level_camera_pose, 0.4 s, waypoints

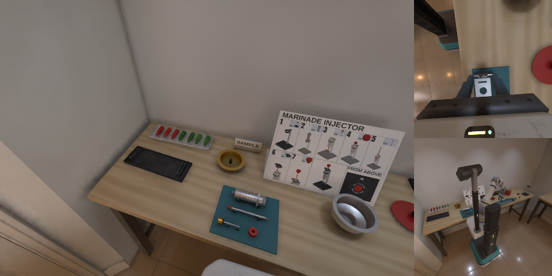R 694 595 81, -23 97 8, 33 -1 94, 44. Base. Head 16 43. Camera 693, 0 68 73, 100 0 0
R674649270477597508533499594044 B500500500 E500500

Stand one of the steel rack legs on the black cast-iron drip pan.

R674656270476597509534500594044
